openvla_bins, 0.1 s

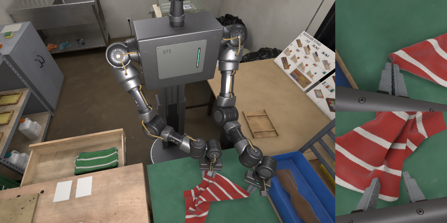R 220 347 974, 2 81 59, -100 -2 5, 45. L 423 404 919, -7 77 63, -89 -33 31, 2. Base. Camera 1864, -4 -63 -77

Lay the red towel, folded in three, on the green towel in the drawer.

128 127 128 129 129 128 104 128 128 128 128 128 128 0 128 128 128
